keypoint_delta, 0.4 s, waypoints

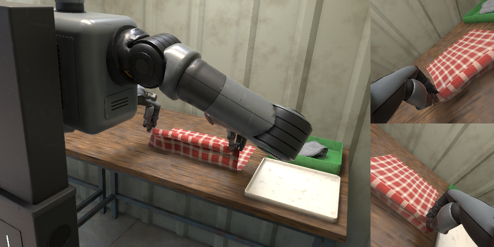R 193 487 1033, 0 100 -1, 44 1 90, 0, tips 16 36 124, 24 51 125, 6 51 125, -13 48 121. L -103 489 1178, -1 100 -1, -46 -2 -89, 0, tips 15 -39 124, 24 -51 125, 6 -44 123, -13 -48 121. Base. Camera 587, 2 37 93, 100 -6 0

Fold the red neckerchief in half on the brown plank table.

R534456566t505533485i498482491m500490495r500501500 L535456567t506470486i498520491m500505497r499499500 B500500500
